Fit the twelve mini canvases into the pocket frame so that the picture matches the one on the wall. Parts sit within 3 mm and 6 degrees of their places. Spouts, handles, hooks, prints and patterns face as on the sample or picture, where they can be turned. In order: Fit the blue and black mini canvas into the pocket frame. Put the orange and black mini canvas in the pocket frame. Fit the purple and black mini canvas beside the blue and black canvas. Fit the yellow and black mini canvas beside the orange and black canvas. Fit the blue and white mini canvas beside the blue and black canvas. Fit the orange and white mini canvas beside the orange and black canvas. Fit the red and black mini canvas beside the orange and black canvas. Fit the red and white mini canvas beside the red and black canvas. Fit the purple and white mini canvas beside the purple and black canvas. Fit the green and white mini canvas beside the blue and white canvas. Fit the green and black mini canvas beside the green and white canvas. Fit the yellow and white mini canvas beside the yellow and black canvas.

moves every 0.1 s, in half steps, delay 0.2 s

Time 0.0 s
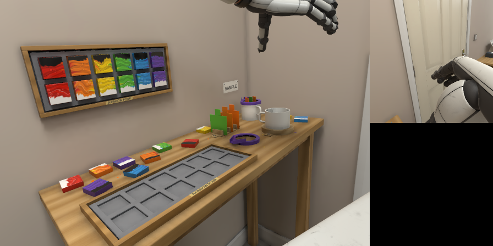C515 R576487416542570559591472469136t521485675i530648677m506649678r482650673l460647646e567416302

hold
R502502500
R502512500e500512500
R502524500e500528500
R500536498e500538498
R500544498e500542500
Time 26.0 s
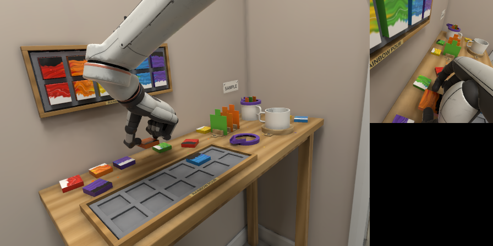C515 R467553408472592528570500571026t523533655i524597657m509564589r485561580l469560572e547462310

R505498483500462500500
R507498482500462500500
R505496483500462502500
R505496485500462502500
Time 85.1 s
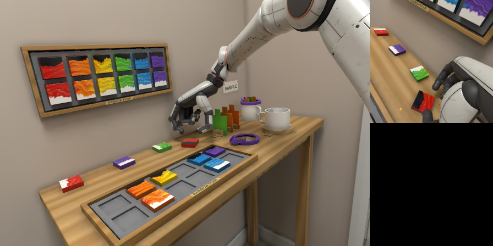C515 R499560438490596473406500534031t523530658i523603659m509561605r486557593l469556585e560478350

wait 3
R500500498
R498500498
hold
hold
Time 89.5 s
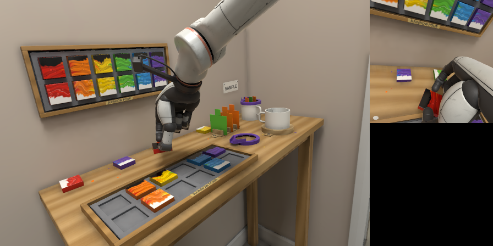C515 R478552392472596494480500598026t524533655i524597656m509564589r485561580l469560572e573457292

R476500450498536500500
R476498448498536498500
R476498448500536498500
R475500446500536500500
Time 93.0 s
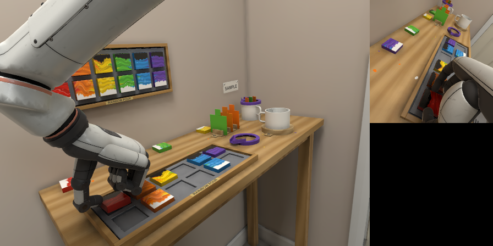C515 R457564352482598509573507568027t523533655i524597656m509564589r485561580l469560572e542462300

hold
hold
Rt501505499i500496499
Rt500502500i500499500
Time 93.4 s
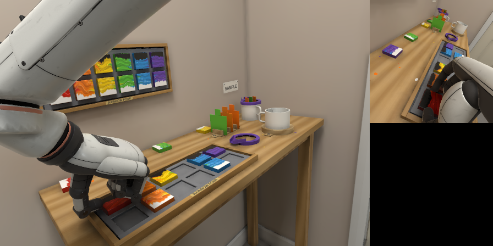C515 R457565352482596521573499568027t523533655i524597656m509564589r485561580l469560572e541462298

R502500500t500499500i500501500
Rt500498500
Ri500502500
Rt500499500
R502498500
R500498498
R500496498i500502500
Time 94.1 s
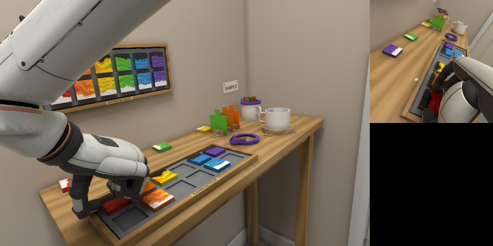C515 R457565352482596521573499568029t523531655i524598656m509564589r485561580l469560572e541463298

R502490500r501500500l499500500
R502482500t500501500m500499505r501499502l499499502
R502466500m500499508r501499506l501497507
R500454502t500499502i499502502m500499508r500498505l501498505
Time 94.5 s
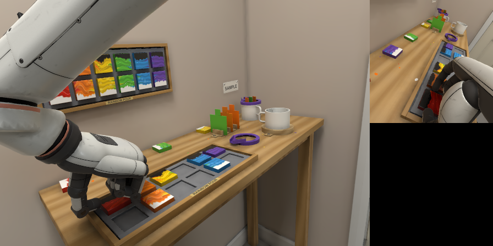C515 R457564352482596521573499568030t523531655i524600656m509564589r486561580l468560572e541462298

R493458507500502500500t500498503i499503503m500500508r499498509l502498507
R482472514502502502500m500499507l500501504
R457486533505504503500m500499507r500499507l501500502
R434496549505506507500r500500503l500500502
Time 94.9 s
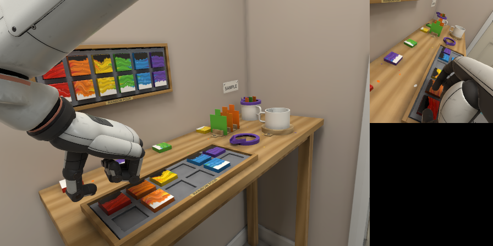C515 R455555353482596521574499568031t523530657i523602659m509563600r486558588l469557580e543462298

R422502560508508509500r500499502
R417500565508508509500l500500502
R415502565508506509500l501499502
R418506563510506510500
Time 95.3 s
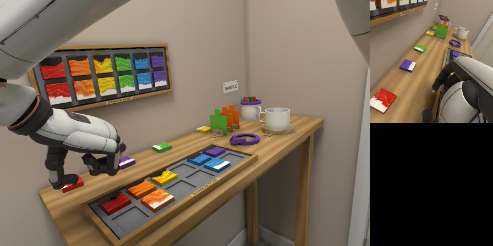C515 R440554364480594526577499564031t523530658i523603659m509562605r486557593l469557582e531467301

R431516552510506510500
R447526541508504509500
R470524524
R489514508
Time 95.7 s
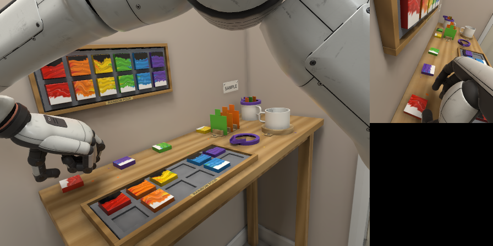C515 R424557376477592532580499560031t523530658i523603659m509562605r486557594l470556584e515479307

hold
hold
R502498500
hold
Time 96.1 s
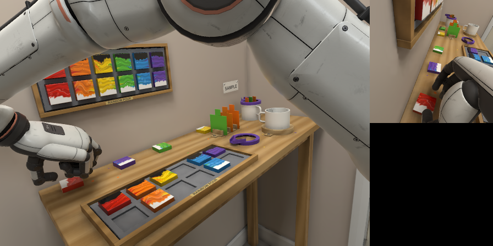C515 R421560379475591533580500560031t523530658i523603659m509562605r486557594l470556584e511482309

R502500500
R497506505
R494514509500502500500
R494522511
R496522509
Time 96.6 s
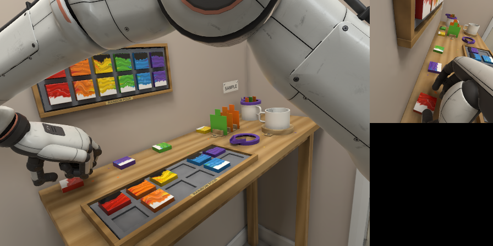C515 R420561379475591533580500560031t523530658i523603659m509562605r486557594l470556584e511483309

R499516504
R500510500t500503497i500497498
R502506500t501505497i501495498
Ri501495498
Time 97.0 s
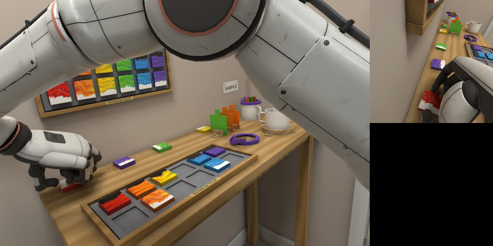C515 R419566381476591534581500559031t523530658i523603659m509562605r486557594l470556584e508486311

Rt500503499
Rt499497501
Rt499500501i500497499m500500499r500501499
Rt500502500i501495498m500500495r500500496l501500497
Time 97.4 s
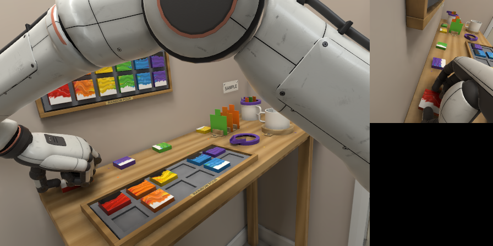C515 R419567381475591534581500559025t524534655i524598657m509562605r486557594l470556584e508486311

Rt501507497i501492498
R502492500m500500495r500500496l501501496
R504482497m500500496r500500496l501501496
R506464497500498502500m500500496r500500496
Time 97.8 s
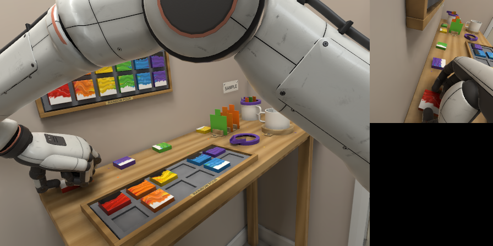C515 R419567381475591534581500559025t523533656i524597656m509562601r486557590l470556582e508486311

R511448494500494500500m500500496r500501496l500501497
R522444486500484500500m500500496r500501496l500501497
R532450477500474500500m500500496r500501496l500501497
R539466472500468500500m500500496r500501496l500501497
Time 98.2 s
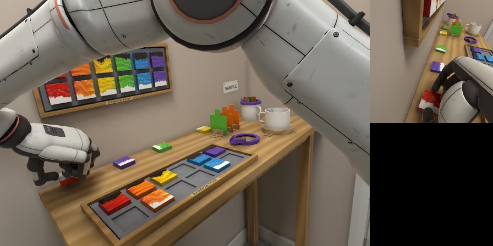C515 R419560380474591533579500561025t523533655i524597657m509562596r486557586l470557577e511483310

R541480472500464500500
R543492469500462500500m500501497r499502498l500501498
R545496469500464500500
R545498469500464500500
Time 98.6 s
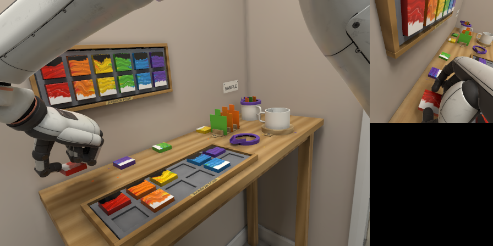C515 R426553375467591526563500578025t523533655i524597657m509562591r486558581l469559574e527470305

R543498471500464500500i501492497m500501499r500502499
R541496472500464500500
R541496472498464500500
R543498471498464500500
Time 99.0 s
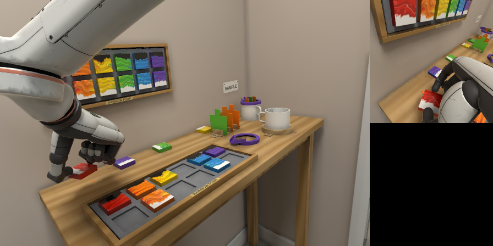C515 R435553368461591516539500592026t523533655i524597657m509563589r486560580l469559573e546461300

R541498472500464500500
R541498472500464500500
R542498474500464498500
R541498472500464500500
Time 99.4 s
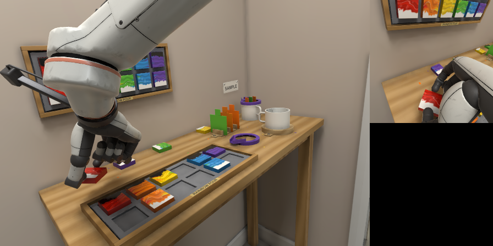C515 R443553361458590505512500599026t523533655i524597657m509564589r486561580l469559572e563457296

R539498472498464500500
R539498472498464498500
R538498474498464498500
R536498475500468500500
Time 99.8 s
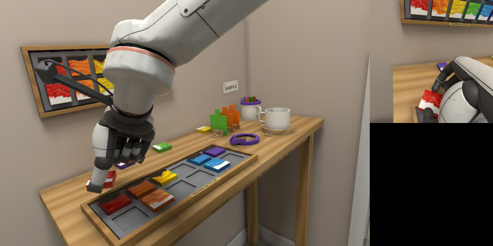C515 R452553354458590493484500599026t523532655i524596657m509564589r486561580l469559572e578457291

R530498478500472500500
R529498480498472500500
R527498481498474500500
R527502481498474500500
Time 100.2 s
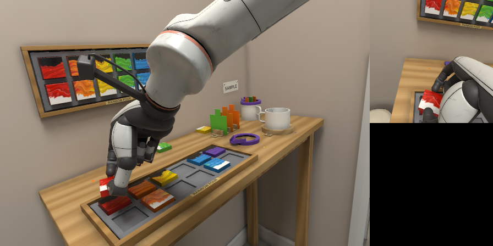C515 R460553348461591484461500592026t523532655i524596657m509564589r486561580l469559572e587459285

R525508481500474500500
R523514481500476500500
R521524482498478500500
R518528486498482500500
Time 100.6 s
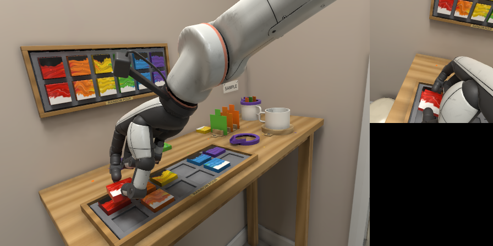C515 R465553344465591476443499582026t523532655i524596657m509564589r486561580l469559572e590460280

R511524492498488500500
R506514497t499507498
R502506500
hold
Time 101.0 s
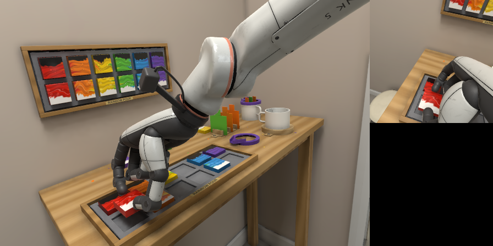C515 R469558340468590472433500574026t523532655i524596657m509564589r486561580l469559572e589460279

hold
R493510497500502492500
R489518494501502484500
R489518496501502484500
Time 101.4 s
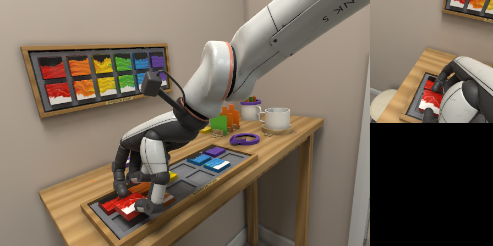C515 R469559340468590471433500574026t522532655i524597657m509564589r486561580l469559572e589460279

R494512499502500489500
R496508499
R495504497500500502500
R498502498500500510500
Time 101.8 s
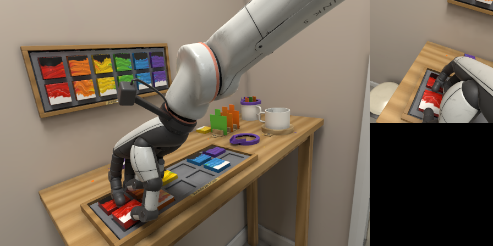C515 R467563339477593472434507575026t522532655i524597657m509564589r486561580l469559572e585458284

R504502497501500516500
R506504499502500520500
R506504501501502514500
R504502501499502506500t502507499
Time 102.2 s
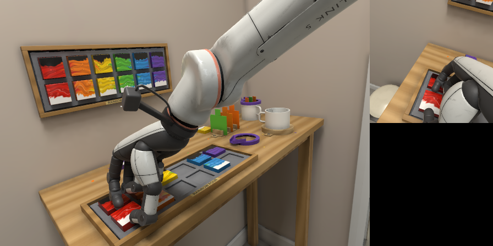C515 R466564339472592472434502575027t521532655i524596657m509564589r486561580l469559572e586459283

hold
R500500500
hold
Rt501503499i501496498
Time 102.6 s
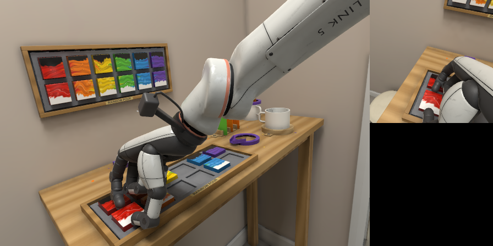C515 R467564339466590473434498575027t522532655i524596657m509564589r486561580l469559572e587459282

R502500500t500500499i500501500
Rt500499500
R504498497t500498500i500502500
R504492497
R502486500t500499500
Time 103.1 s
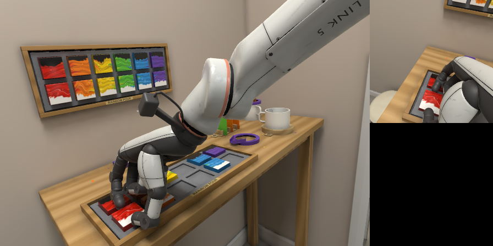C515 R467565339466590473434498575027t522532655i524597657m509564589r486561580l469559572e587459282

R500474502t500501500
R500458502t500501500i499503500m500499505r500499502l500499502
R501452504500502500500t500498503i499505503m500497510r500497509l500499505
R502460508500506500500t501498503i499504503m500498512r500499507l500498504
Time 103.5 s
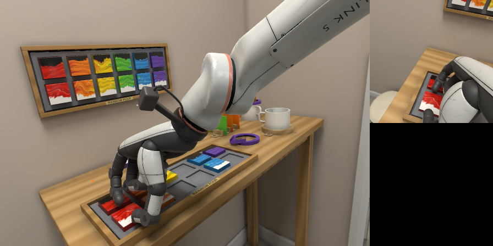C515 R467562339466590473434498575029t522531655i524598657m509564589r486561580l469559572e589459280

R498476519500512498500t500499502m500500509r500499504l501498507
R492492534500522498500m500501506r500500503
R490498541500528500500t500501500m500500504l500500504
R490500543500528500500r500500503l500500502
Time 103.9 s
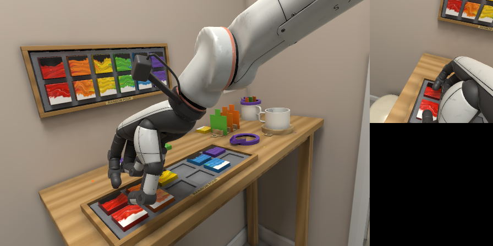C515 R467553341465590474438498579032t522529658i523603660m509561601r486559587l469557578e592460278

R490498541502528500500r500500503l501500502
R490500543502530500500
R490498545502530500500r500499502l501499502
R489500549500532498500r500499502
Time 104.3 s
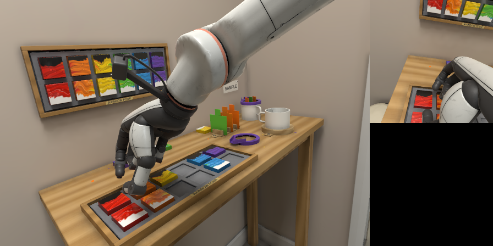C515 R464553350461590482455499590031t522530658i523603660m509561605r486558591l469556583e588459282

R488498553500536498500
R486500556502540500500
R486498556502540500500
R484498556502540500500
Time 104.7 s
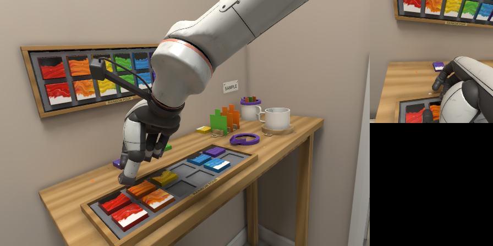C515 R461553361458590491478500598031t522530658i523603660m509561605r486557593l470555585e582458287

R484500556502538500500
R484502556500538498500
R486500556500540498500
R486500554500540500500
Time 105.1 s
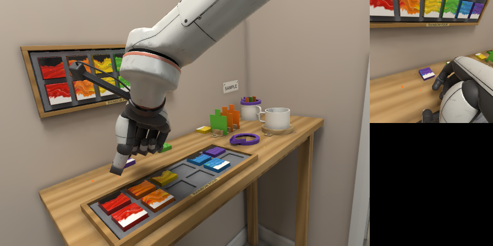C515 R457553374457590504507499600031t522530658i523603660m509561605r486557593l470555585e571457293

R484500554500538500500
R484502554500538500500
R484502554500538498500
R484504556502538498500
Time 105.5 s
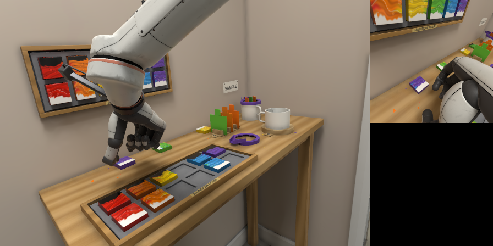C515 R454553386461591515536501593031t522530658i523603660m509561605r486557593l470555585e557458300

R484508554502538500500
R486520545500532500500
R490530534500526500500
R496528521
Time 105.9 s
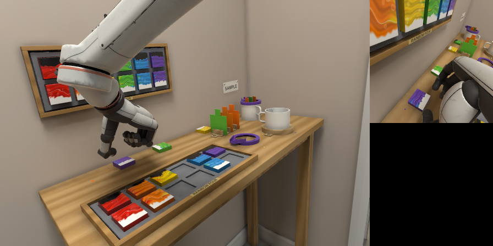C515 R450554399467591525561500579031t522530658i523603660m509561605r486557593l470555585e542463309

R500516508502504502500
R504504501
R504500499500500500500
R502498500
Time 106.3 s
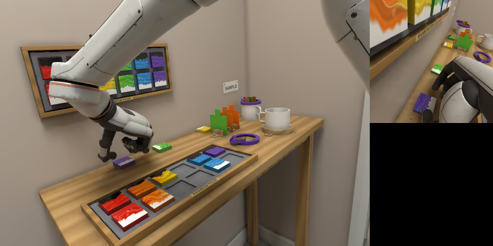C515 R449560404470591529570500571031t522530658i523603660m509561605r486557593l470555585e534468313

hold
hold
R497506505
R492514510
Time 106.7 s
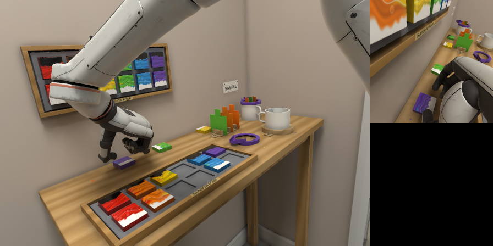C515 R449560404471591529570500571031t522530658i523603660m509561605r486557593l470555585e534468314

R490522510
R493522507
R498518502
R502510500t501502497i501498497
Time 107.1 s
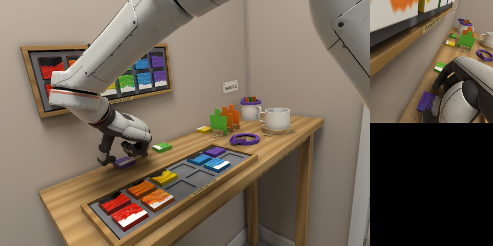C515 R447564406471591528570500571031t522530658i523603660m509561605r486557593l470555585e531470315

R502504500t501505497i501495497
R502502500
Ri500496499
Ri500495500
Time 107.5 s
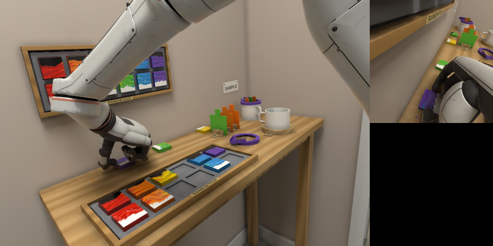C515 R446567407471591529570500571026t523533655i524600657m509561605r486557593l470555585e530471316

Rt499498501i500498499
Rt500501501i501497499m500500498r500500498l500500498
Rt500505500i501495498m500499495r500500496l501500496
R502494500
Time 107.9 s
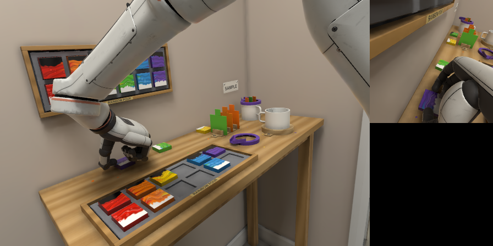C515 R447567406471591529570500571025t523533656i524597657m509561605r486557593l470555585e530471316

R502486500t501506497m500500495r499500496l501501496
R508468498m500500495r499500496l501501496
R518452497r500501496
R541444492m500500496r500501496l500501497
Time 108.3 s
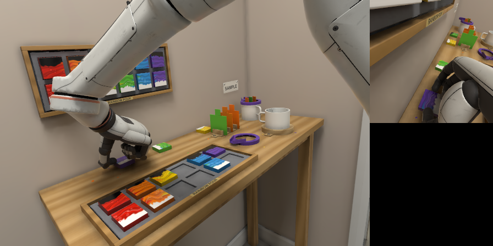C515 R447565406471591529570500571025t523533656i524597657m509561599r486557588l470556580e530470316

R567446489500502500500i501494498m500500496r500501496l500501497
R587458485
R595476484500502500500m500501497r500501497l500501497
R601490484
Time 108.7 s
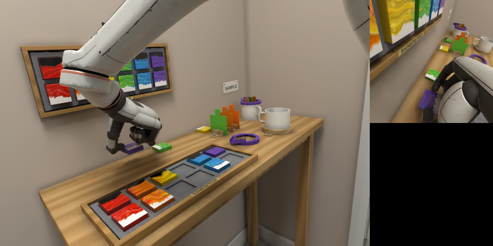C515 R457554405470591529571500571025t524533655i524597657m509561593r486558583l470557575e539465312

R601496484500502500500m500502498r499502498l500501498
R600498482500504498500
R600498482500504498500m500502498r499502499l500501499
R601498484
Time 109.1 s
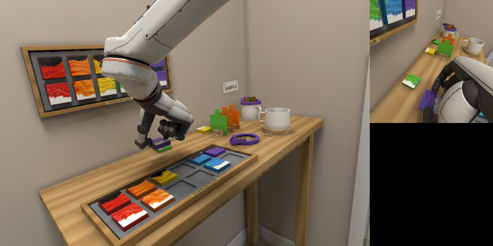C515 R478552401470591529571501570026t524533655i524597657m509563590r486559580l469559573e556459304

R603500484500504498500
R599500483
R599500483
R599504483
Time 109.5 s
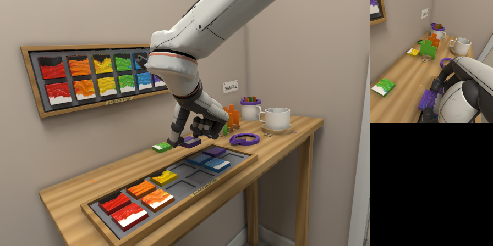C515 R500552398470591530572501569026t524533655i524597657m509564589r485561580l469559572e571457293

R597514485500504498500
R581526488
R559532490
R531526494
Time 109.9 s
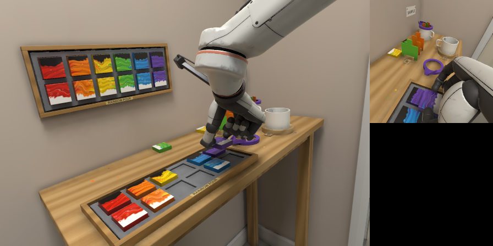C515 R521554395471591530573501568026t524533655i524597657m509564589r485561580l469559572e583458281

R512516498
hold
R500502500
hold
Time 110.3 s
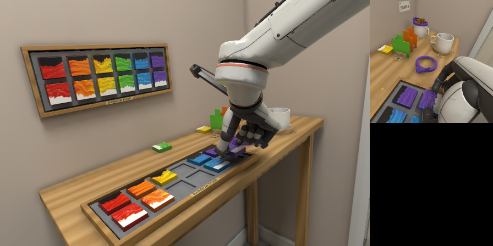C515 R527559394471591530573500568026t524533655i524597657m509564589r485561580l469559572e585459277

hold
R497510507492500500500
R494520511484498499500
R496520511483498497500
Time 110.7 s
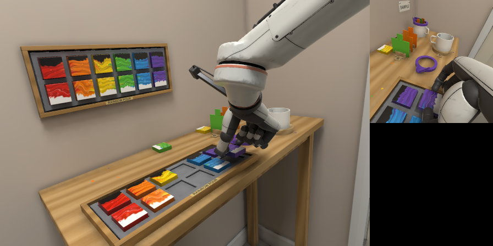C515 R527560394472591530573501568026t524533655i524597657m509564589r485561580l469559572e585459277

R499514506489498498500
R499508504
R499504506504500501500
R501504504513502504500
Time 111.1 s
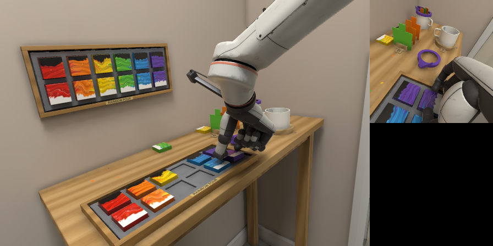C515 R526564395473594520573507568026t524533655i524597657m509564589r485561580l469559572e580458282

R502506498518502507500
R502504498511500506500
hold
hold
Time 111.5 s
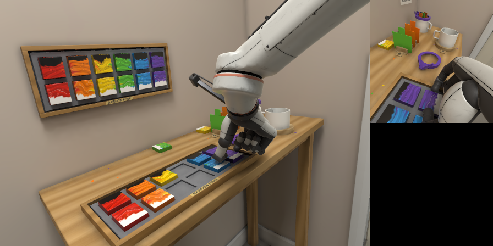C515 R526565396470591528573503568027t524532655i524597656m509564589r485561580l469559572e581458281

hold
Rt500503499i500498499
R502500498t499500500i500499500
Rt500499500i500501500
Rt500498500i500502500
hold
